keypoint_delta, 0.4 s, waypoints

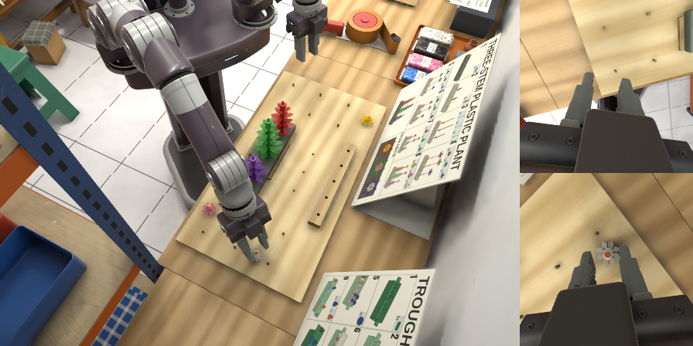R -20 817 287, 21 93 -32, -83 0 -56, 32. L 117 739 798, 8 99 -12, -80 0 -59, 32. Camera 873, -1 87 50, 100 1 0

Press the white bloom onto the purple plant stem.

R503517496500499499500499499 L500500500
